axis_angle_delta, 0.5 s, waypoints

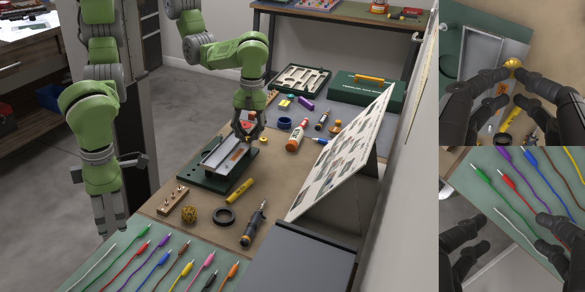R 320 -480 993, 0 0 -100, 75 -66 0, 56, tips 18 -36 147, 18 36 147, -18 36 147, -18 -36 146. L 405 -6 957, 3 -7 -100, 95 31 0, 4, tips 18 9 146, 18 -10 147, -18 -10 147, -18 10 147. Base. Camera 792 -871 1551, -40 73 -56, 87 49 1

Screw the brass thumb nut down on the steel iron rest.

right position: 0.0 0.0 0.0; gripper: 5.5; thumb: 0.0 0.1 0.0; index: 0.0 0.0 0.0; middle: 0.0 0.0 0.0; ring: 0.0 0.0 0.1
left position: 1.1 1.4 0.0; rotation: 0.00 0.00 1.00 67.9; gripper: 0.4; index: 0.0 0.0 0.0; middle: 0.0 0.0 0.0; ring: 0.0 0.0 0.0
base: 0.0 0.0 0.0
